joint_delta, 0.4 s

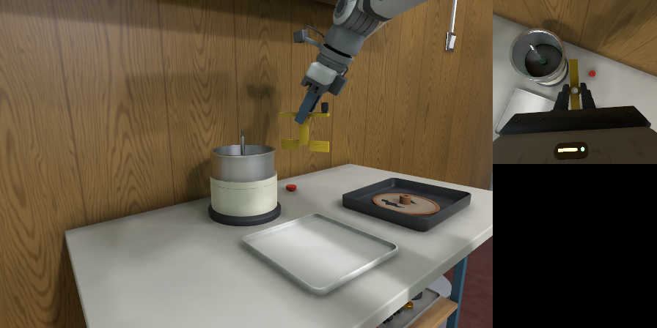R joints 26 -4 101 16 56 134, 515 -162 215, 51 1 -86, 23 -97 13, 21. Torso joints 240. Camera 136 413 262, 68 -70 -22, -72 -69 -3

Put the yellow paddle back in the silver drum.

R412543364460583649494
